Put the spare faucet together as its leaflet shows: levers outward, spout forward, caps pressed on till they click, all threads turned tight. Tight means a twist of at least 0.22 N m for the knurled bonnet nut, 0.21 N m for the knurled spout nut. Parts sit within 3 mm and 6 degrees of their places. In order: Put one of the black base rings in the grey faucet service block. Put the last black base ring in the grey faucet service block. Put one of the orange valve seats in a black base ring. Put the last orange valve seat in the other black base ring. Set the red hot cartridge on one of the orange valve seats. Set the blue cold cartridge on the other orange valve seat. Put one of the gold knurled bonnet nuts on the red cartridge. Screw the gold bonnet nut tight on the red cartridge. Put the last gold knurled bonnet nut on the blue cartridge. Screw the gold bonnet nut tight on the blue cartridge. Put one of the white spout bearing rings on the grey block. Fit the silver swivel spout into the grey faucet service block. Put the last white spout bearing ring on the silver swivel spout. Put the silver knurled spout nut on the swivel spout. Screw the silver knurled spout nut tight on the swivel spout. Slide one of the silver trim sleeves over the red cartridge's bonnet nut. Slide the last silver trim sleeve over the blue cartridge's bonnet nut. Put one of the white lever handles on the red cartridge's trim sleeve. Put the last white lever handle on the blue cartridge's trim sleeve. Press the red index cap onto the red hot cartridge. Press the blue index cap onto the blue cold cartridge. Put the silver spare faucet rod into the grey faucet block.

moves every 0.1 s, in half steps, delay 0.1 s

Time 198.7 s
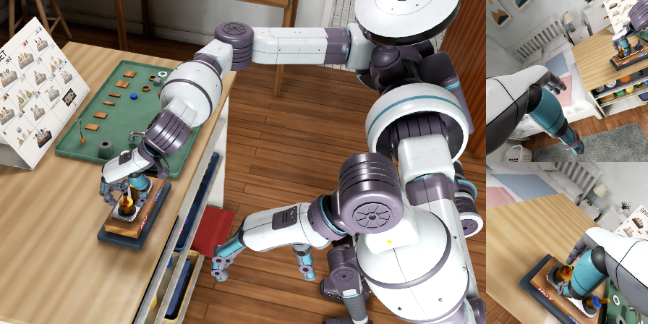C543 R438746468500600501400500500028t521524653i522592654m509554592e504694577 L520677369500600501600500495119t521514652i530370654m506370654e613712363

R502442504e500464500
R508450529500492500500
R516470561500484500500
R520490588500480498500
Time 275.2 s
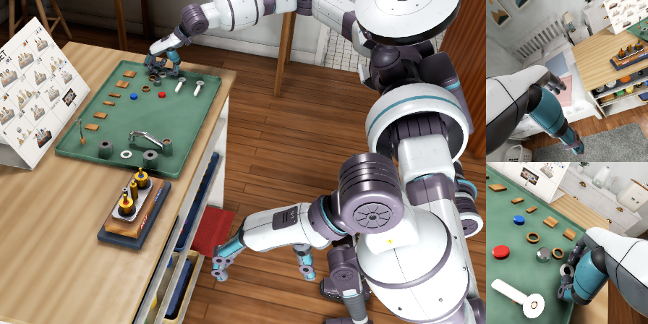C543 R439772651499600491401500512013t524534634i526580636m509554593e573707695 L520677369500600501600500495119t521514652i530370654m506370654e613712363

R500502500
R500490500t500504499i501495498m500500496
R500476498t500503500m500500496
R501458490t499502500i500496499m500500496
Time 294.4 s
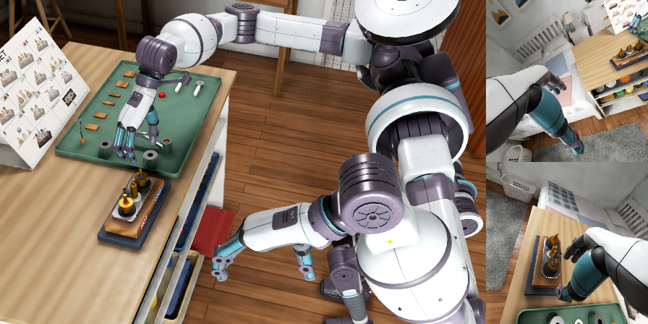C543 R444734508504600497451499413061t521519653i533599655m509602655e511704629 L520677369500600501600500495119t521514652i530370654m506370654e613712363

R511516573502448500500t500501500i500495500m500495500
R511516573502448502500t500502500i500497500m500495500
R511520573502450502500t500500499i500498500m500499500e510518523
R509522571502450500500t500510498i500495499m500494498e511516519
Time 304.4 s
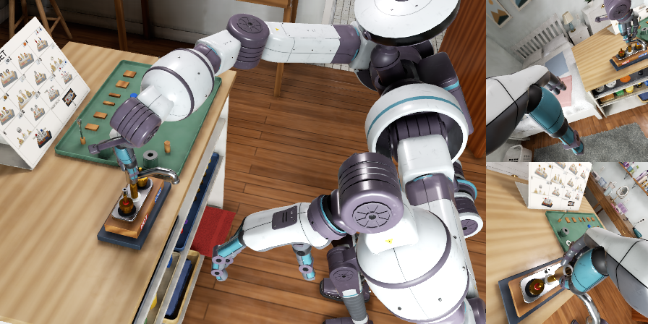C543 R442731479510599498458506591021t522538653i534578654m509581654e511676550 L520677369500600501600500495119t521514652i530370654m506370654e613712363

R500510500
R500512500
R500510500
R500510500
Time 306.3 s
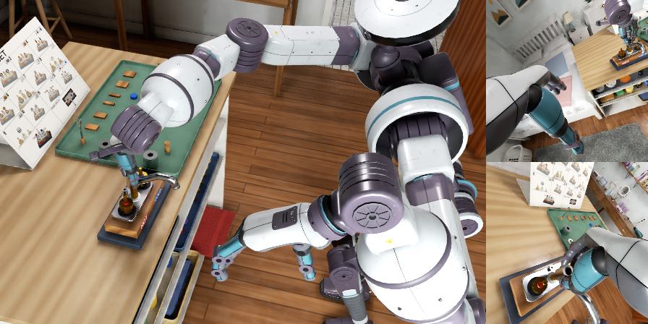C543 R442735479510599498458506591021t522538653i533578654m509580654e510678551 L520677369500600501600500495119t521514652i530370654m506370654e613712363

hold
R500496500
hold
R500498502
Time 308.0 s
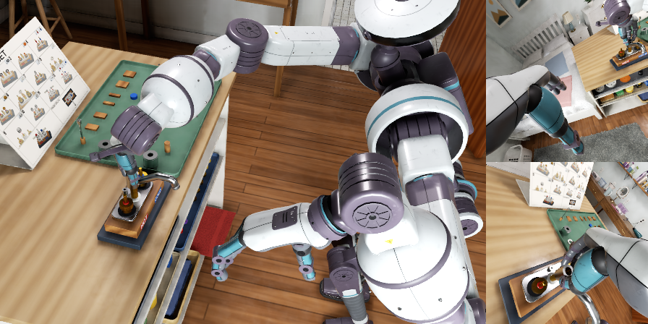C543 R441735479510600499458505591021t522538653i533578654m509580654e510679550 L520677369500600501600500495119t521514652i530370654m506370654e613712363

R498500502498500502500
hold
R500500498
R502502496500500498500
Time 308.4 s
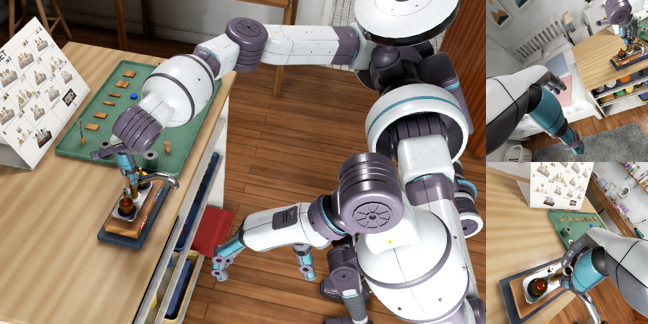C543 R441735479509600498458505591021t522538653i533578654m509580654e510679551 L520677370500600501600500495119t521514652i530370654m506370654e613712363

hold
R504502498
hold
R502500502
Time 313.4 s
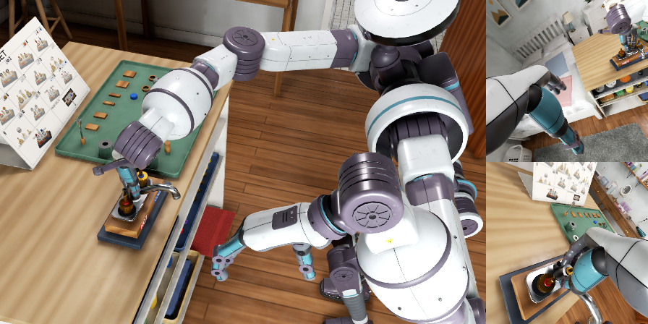C543 R441746479509600498458505591021t521538653i533578654m509581654e509686551 L520677370500600501600500495119t521514652i530370654m506370654e613712363

R500504498
hold
hold
R500500500
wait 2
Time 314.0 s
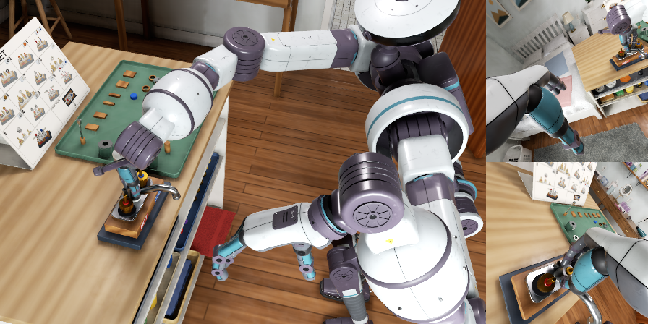C543 R441746479509600498458505591021t521538653i533578654m509581654e509686551 L520677369500600501600500495119t521514652i530370654m506370654e613712363

hold
hold
R500500500
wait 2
R500500500500500500500t502518494i498491497m500492497
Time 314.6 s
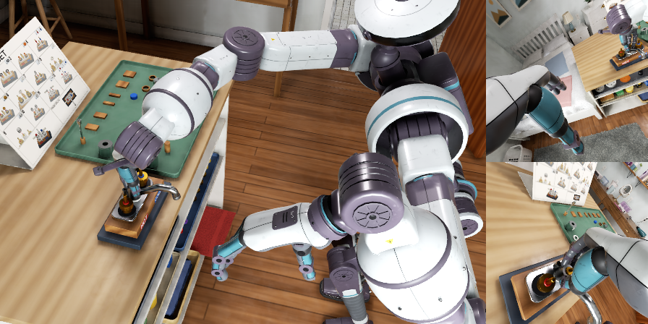C543 R441746479509600498458505591021t521538653i533578654m509581654e509686552 L520677369500600501600500495119t521514652i530370654m506370654e613712363

Rt501505499i500497500m500498500
Rt500499500i500501500m500501500
hold
Ri500501500m500501500
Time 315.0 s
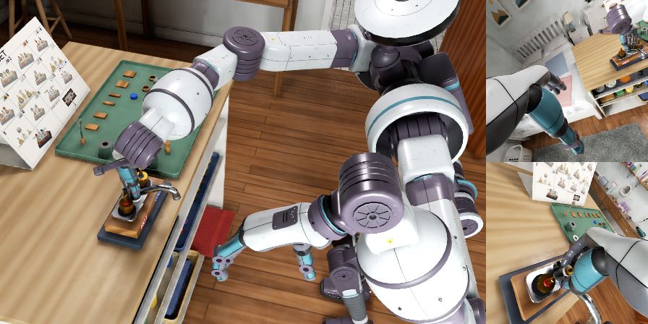C543 R441746479509600498458505591024t521536653i533580654m509582654e509686552 L520677369500600501600500495119t521514652i530370654m506370654e613712363

Rt500500499i500501500m500501500
Rt500497500i500503500m500503500
Rt500496500i500504500m500504500
hold
Rt500497500m500501500
hold
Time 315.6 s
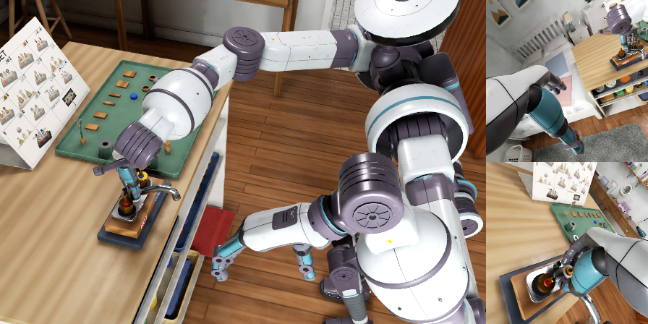C543 R441746479509600498458505591033t521532653i533584654m509586654e509686552 L520677369500600501600500495119t521514652i530370654m506370654e613712363

R498494498m500499500
R498486498
R500474498
R500466500i500501500
R500462500
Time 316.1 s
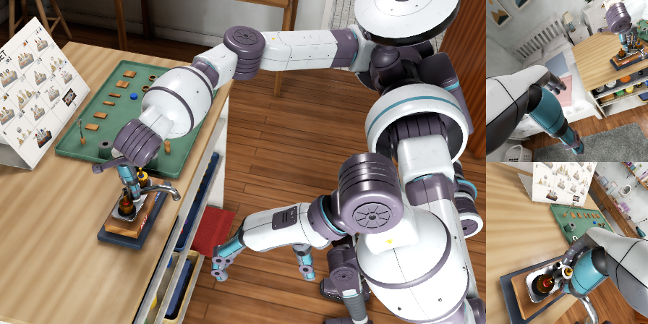C543 R441742479509600498458505591033t521531653i533584654m509585654e509683551 L520677369500600501600500495119t521514652i530370654m506370654e613712363

R500462500
R500472500
R500482500
R500490498
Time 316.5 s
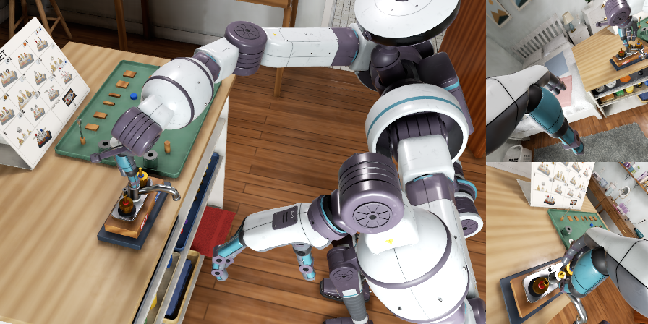C543 R441735479509600498458505591033t521531653i534585654m509585654e510680551 L520677369500600501600500495119t521514652i530370654m506370654e613712363

hold
R500500500
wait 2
Rt500494502i499508502m500495497
Rt500480503i496520503m499479482
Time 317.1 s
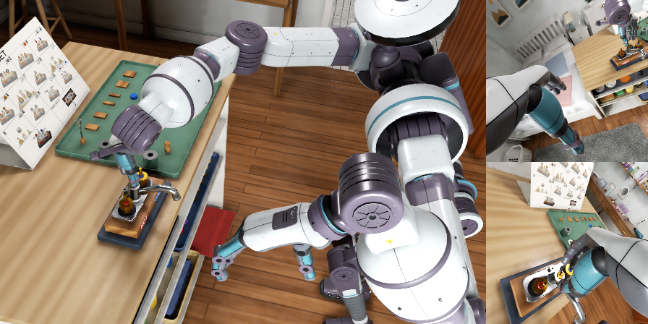C543 R441734479509600498458505591034t521531653i534585654m509585654e510680551 L520677369500600501600500495119t521514652i530370654m506370654e613712363

Rt501470502i492536501m499469458
Rt501463497i493535497m500476447
Rt501472496i493524495m501491459
Ri495510497
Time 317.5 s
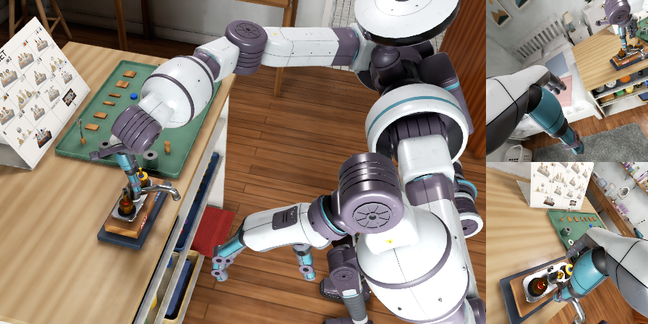C543 R441734479509600498458505591070t521497654i526623655m508554606e510680551 L520677369500600501600500495119t521514652i530370654m506370654e613712363

Rm500500493
hold
hold
hold
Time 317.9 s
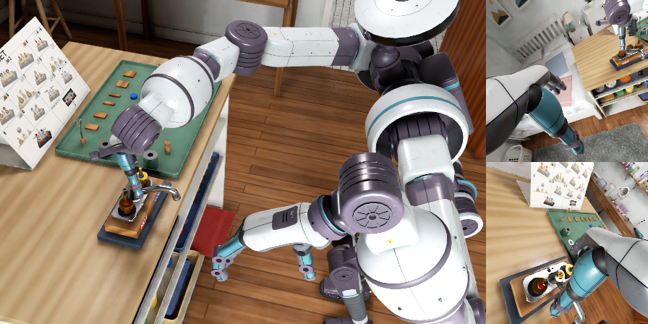C543 R441734479509600498458505591085t522486652i522629653m508554593e510680551 L520677369500600501600500495119t521514652i530370654m506370654e613712363

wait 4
R497498510500484500500t499506502i499492502
R493496522500466500500t499510502i499488502e486480559
R490496531498452500500t500512501i500486501e482476583
R490500535498446500500t500512500i500488500e482484591
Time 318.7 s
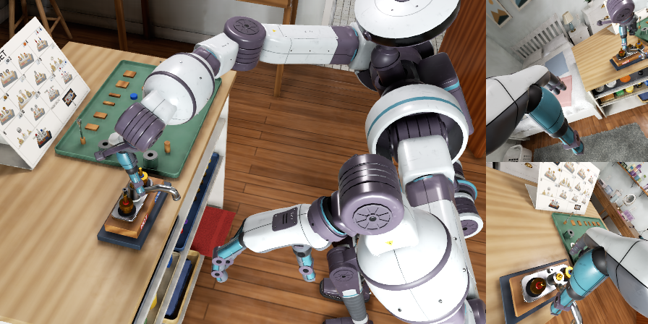C543 R440734482509600500443505582073t521493654i521620655m508554593e508677561 L520678369500600501600500495119t521514652i530370654m506370654e613712363

R488502535498442502500t500510499i500490500e485484597
R488502535498440502500t500510500i500490500
R487502537498440502500t500510500i500489494
R487506537498440500500t500509497i501489488
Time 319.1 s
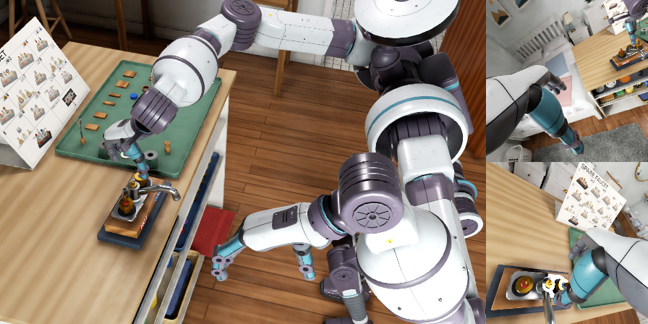C543 R438734489507600504414504551054t521506653i521606654m508554593e505675581 L520677369500600501600500495119t521514652i530370654m506370654e613712363

R487506537498440500500t501510490i502490484e499506598
R487506537496440500500t502511484i503491486e503508600
R489506537496440500500t502509484i501497492e505512597
R487506539496440500500i501497497e508518591
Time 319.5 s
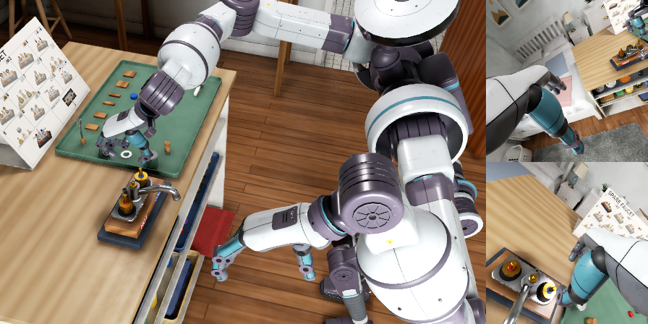C543 R435735497505600506400504508032t523520641i524592637m508554593e505676601 L520677369500600501600500495119t521514652i530370654m506370654e613712363

R487508537496438500500t500505494e510526587
R487508537496438500500t500503500i501496499m500500499e512532583
R487510539496440500500t500499500i500499500m500501500e511534571
R485510539496440500500t501501499e512538563
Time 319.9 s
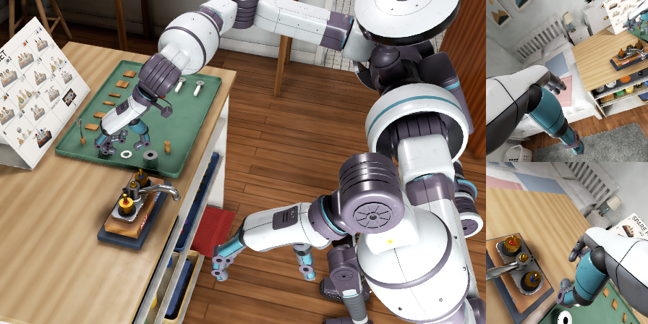C543 R433737505501600507407504463026t524526634i525589635m508554593e508681617 L520677369500600501600500495119t521514652i530370654m506370654e613712363

R485510537494438500500t500503499i500496499m500500499e510538553
R487510537494438498500t500500499i500501500m501500500
R487512539496440498500t500501500i500499500
R485512539496440498500i499502501m500500501
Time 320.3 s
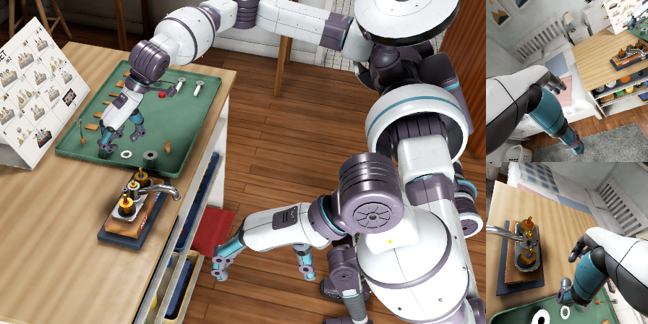C543 R430739513499600505433503426024t524526633i525588635m509554592e510690626 L520677369500600501600500495119t521514652i530370654m506370654e613712363

R485516537498440498500i500501500
R485516537498440498500i500501500
R485516537498440496500e494536478
R485518537498438496500e490528465
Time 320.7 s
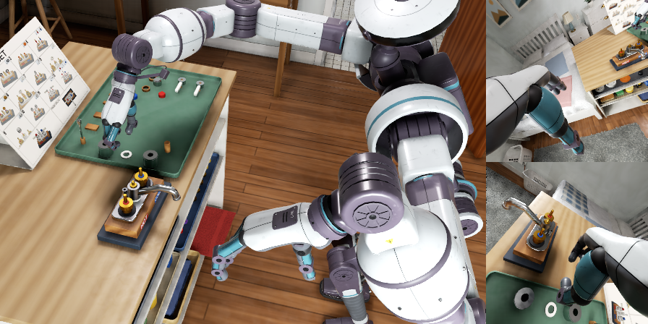C543 R427741521497600503472502404024t524527633i525589635m508554593e509699625 L520677369500600501600500495119t521514652i530370654m506370654e613712363

R486520535498438496500e487520453
R487524537500440496500
R488526535500440498500
R488530535502442498500
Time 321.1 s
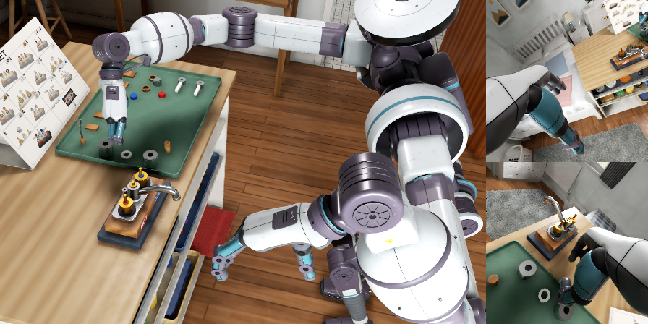C543 R424746530498600500517501401024t524527633i525590635m508554593e507704615 L520677369500600501600500495119t521514652i530370654m506370654e613712363

R488536531502446496500
R490544525502454496500
R495542516502472498500
R497534508504488498500
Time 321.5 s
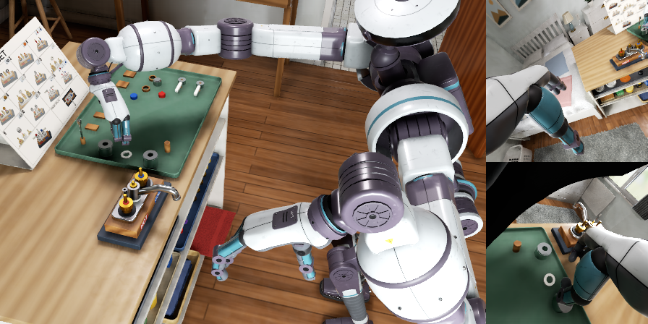C543 R422754536499600499551500414024t524527633i525590635m508554593e504706602 L520677369500600501600500495119t521514652i530370654m506370654e613712363

R500520504504496498500
hold
hold
hold
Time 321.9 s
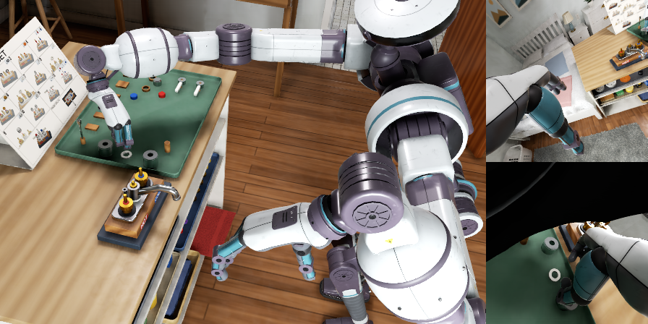C543 R422757536499600500554500416024t524527633i525590635m508554593e504706600 L520677369500600501600500495119t521514652i530370654m506370654e613712363

R500502500
R502508500500498500500
R502512500
R502512500
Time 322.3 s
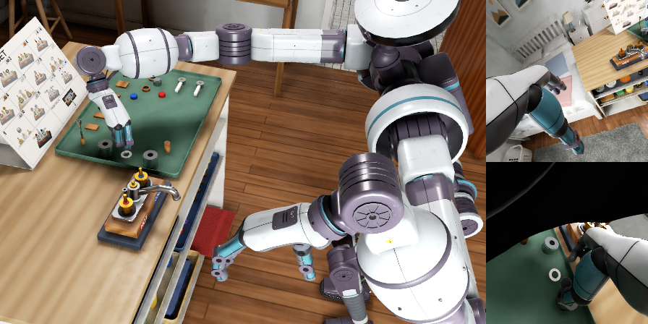C543 R422758536499600500555501416024t524527633i525590635m508554593e504707599 L520677369500600501600500495119t521514652i530370654m506370654e613712363

R502510500
R502510500e500498504
R504512500
R504510500
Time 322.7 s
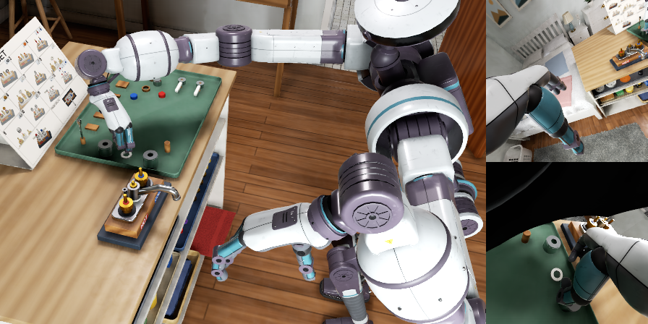C543 R422761536499600500555501416024t524527633i525590635m508554593e504707600 L520677369500600501600500495119t521514652i530370654m506370654e613712363

R504512500
R504510500
R504512502
R504510502
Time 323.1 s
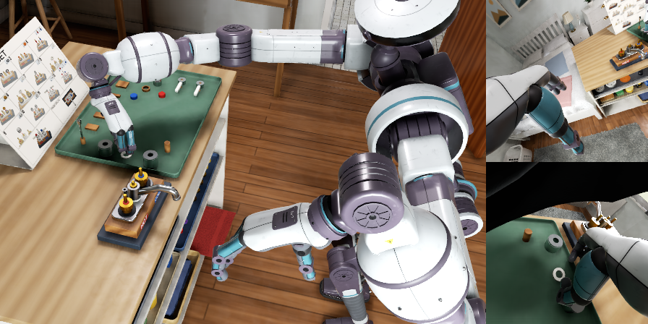C543 R423763536499600500555501416024t524527633i525590635m508554593e505709602 L520677369500600501600500495119t521514652i530370654m506370654e613712363

R504512500
R504512500
R504510500
R504510500
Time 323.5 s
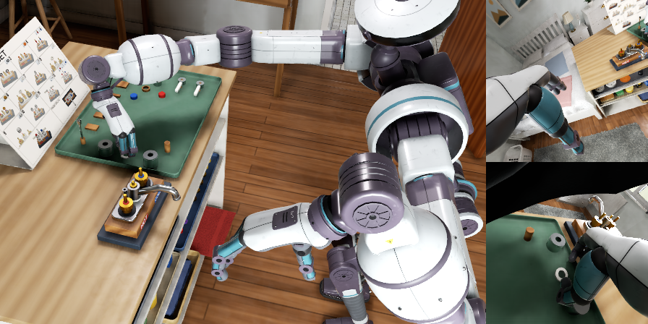C543 R424766537499600500555501416024t524527633i525590635m508554593e505711603 L520677369500600501600500495119t521514652i530370654m506370654e613712363

R504510500
R502512500
R502510500
R504512500
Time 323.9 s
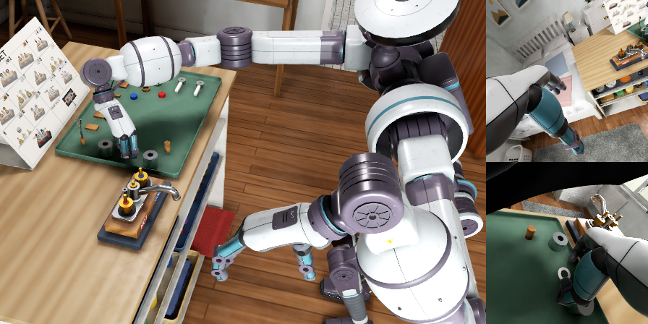C543 R425768537499600500555501416024t524527633i525590635m508554593e505712604 L520677369500600501600500495119t521514652i530370654m506370654e613712363

R502512502
R500512500
R500510500
R502510500
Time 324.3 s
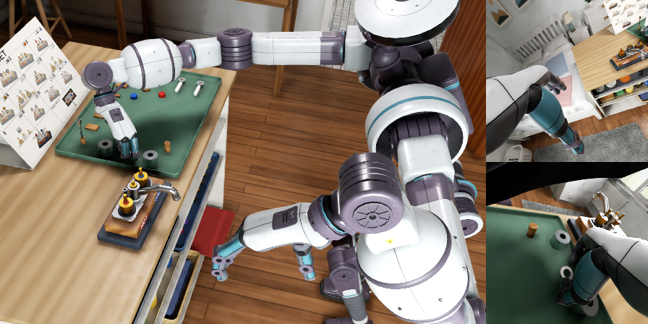C543 R425770537500600500555501416024t524527633i525590635m508554593e506714604 L520677369500600501600500495119t521514652i530370654m506370654e613712363

R500508500
R500506500
hold
R500502500
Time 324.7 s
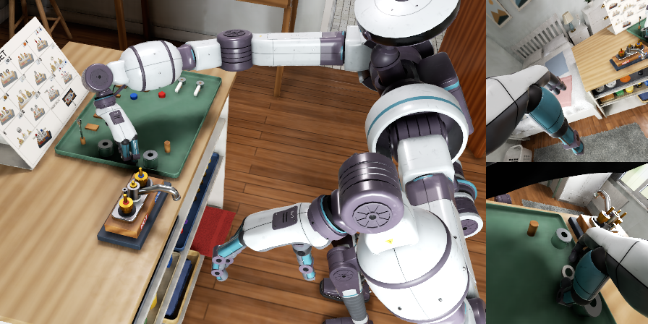C543 R425772537500600500555501416024t524527633i525590635m508554593e506714604 L520677369500600501600500495119t521514652i530370654m506370654e613712363

R500502500
R500504500
R500504500
R500504500
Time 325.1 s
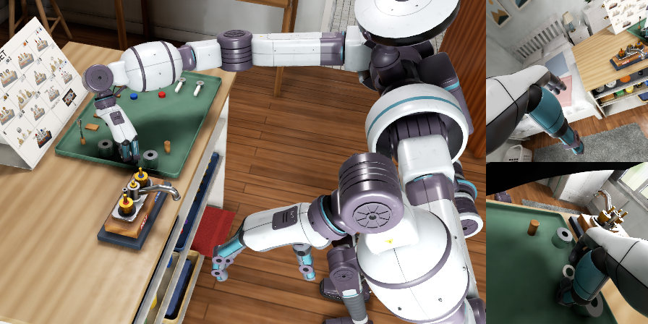C543 R425773537500600500555500416024t524527633i525589635m508554593e506715604 L520677369500600501600500495119t521514652i530370654m506370654e613712363

hold
R500500500
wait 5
R498502500t500501500i500500501
Rt500505500i500496501
hold
Ri500495500
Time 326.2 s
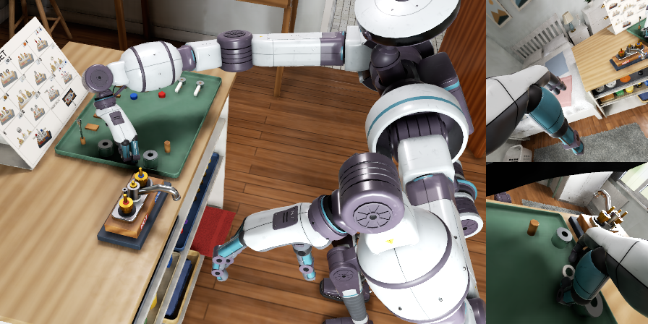C543 R425772537500600500555500416020t524530633i525587635m508554593e506715604 L520677369500600501600500495119t521514652i530370654m506370654e613712363

Rt500502500i501495500
Ri501495500
Rt500502500i501495500
Rt500502500i500495500
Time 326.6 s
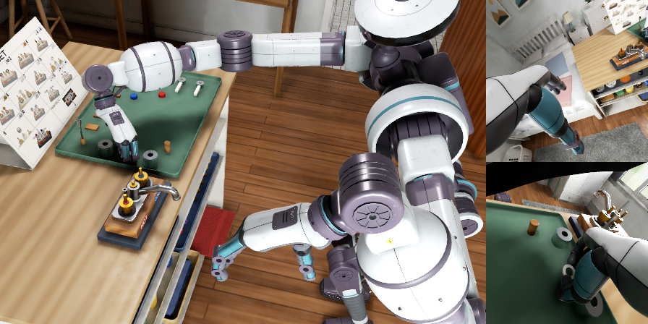C543 R425773537500600500555500416014t524533634i526581635m508554593e506715604 L520677369500600501600500495119t521514652i530370654m506370654e613712363

Rt500503499i500495500
R500500500500498500500t500499499i500499500
Rt500502499i500498499m500500497
R498502500t500503499m500499496
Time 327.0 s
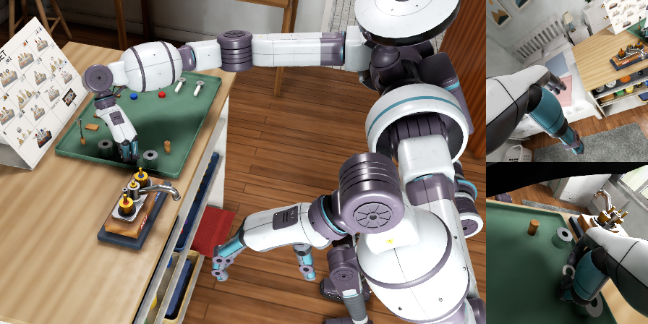C543 R425773537500600500556500417014t524533633i526579635m508554593e506715603 L520677369500600501600500495119t521514652i530370654m506370654e613712363

Rt500504499i500497499
Ri501496499m500500496
R500500500m500500496
R500492500m501500496
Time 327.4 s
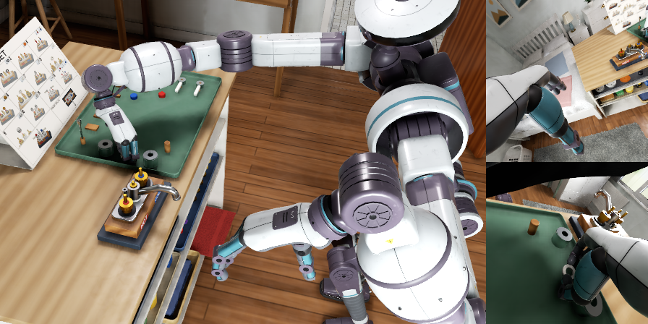C543 R425772537500600500556500417013t524534633i526580635m508554587e506714603 L520677369500600501600500495119t521514652i530370654m506370654e613712363

R500480500m501500496
R502462498
R503448492500502500500m500500497
R506436478500504500500m500501497
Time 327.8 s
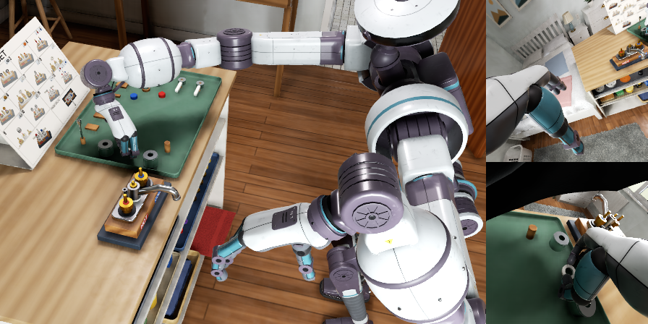C543 R425765536499600500555501416012t524534633i526580636m509554583e505711604 L520677369500600501600500495119t521514652i530370654m506370654e613712363

R510430465500504500500e496466500
R516430449500506500500e498466498
R520434435500508500500e499472492
R523444423500510500500e497478484
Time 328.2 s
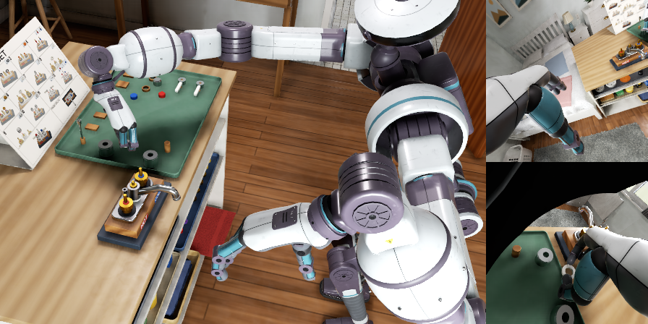C543 R428750526499600501551501414013t524534633i526580636m509555581e505705603 L520677369500600501600500495119t521514652i530370654m506370654e613712363

R524450417500512500500e497478480
R526460416498512500500
R528464412498512500500
R528474410498512500500
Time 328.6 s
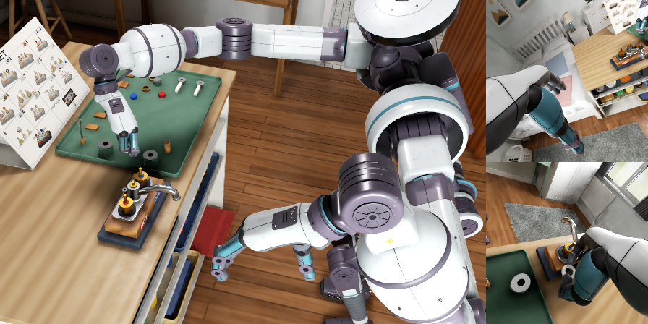C543 R434741507499600501543501410013t524534633i526580636m509555581e504701597 L520677369500600501600500495119t521514652i530370654m506370654e613712363

R526478410498512500500e496488464
R526484412498512500500e498486466
R526490416498512500500
R523500425498510500500
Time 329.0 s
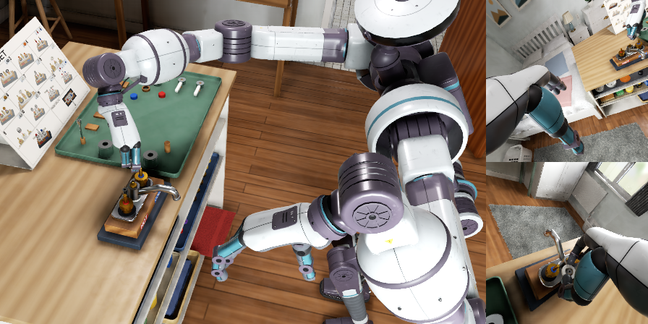C543 R440737488500600501535501406013t524534633i526580636m509555581e503699589 L520677369500600501600500495119t521514652i530370654m506370654e613712363

R518508441500508500500
R510518465
R505522484498502502500
R502516496
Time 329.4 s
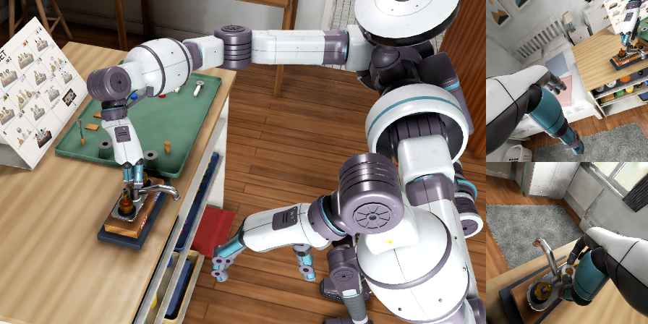C543 R442740479500600501531501405013t524534633i526580636m509555581e503701584 L520677369500600501600500495119t521514652i530370654m506370654e613712363

hold
hold
R500500500
hold
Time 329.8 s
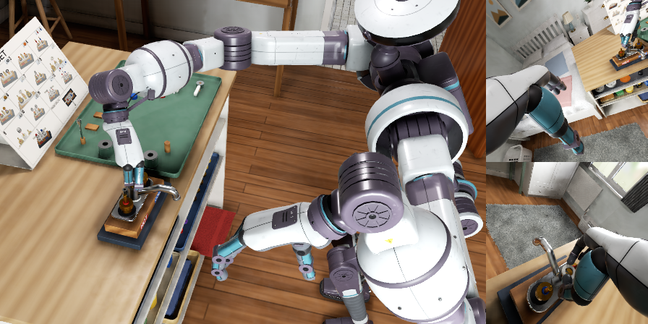C543 R443741479499600500531500405013t524534633i526580636m509555581e503702585 L520677369500600501600500495119t521514652i530370654m506370654e613712363

R498502500
R496504500
R496508500
R498510500
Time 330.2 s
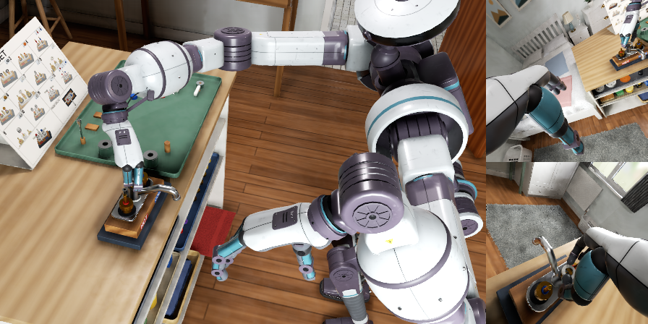C543 R442742479499600500531500405013t524534633i526580636m509555581e503702585 L520677369500600501600500495119t521514652i530370654m506370654e613712363

R500512500
R500510500
R500510500
R500508500
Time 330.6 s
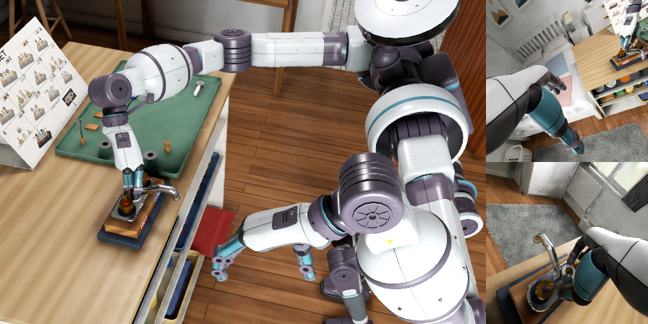C543 R442744479499600500531500405013t524534633i526580636m509555581e503703585 L520677369500600501600500495119t521514652i530370654m506370654e613712363

R500506500
R500504500
R500506500
Re498494500
